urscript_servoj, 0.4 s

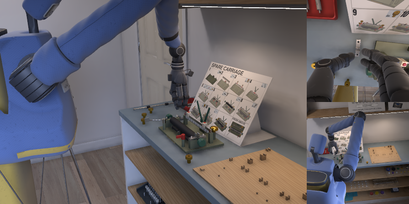R joints 126 9 -122 110 -54 25 -95, 662 83 86, -1 1 -100, 24 -97 -1, 15, tips 0 -20 176, 15 18 178, -15 18 178. Torso joints 588. Base. Camera 323 -1454 597, 13 94 -30, 99 -15 -5
servoj([2.1961, 0.1511, -2.1236, 1.9161, -0.9463, 0.4403, -1.6566])
rq_move(230)
set_thumb([0.000, -0.020, 0.176])
set_index([0.015, 0.018, 0.178])
set_middle([-0.015, 0.018, 0.178])
set_torso([0.588])
set_base([0.000, 0.000, 0.0000])

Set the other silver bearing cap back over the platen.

servoj([2.1706, 0.1417, -2.1323, 1.9193, -0.9386, 0.4029, -1.6538])
rq_move(229)
set_middle([-0.015, 0.019, 0.178])
set_base([0.000, 0.000, 0.0002])
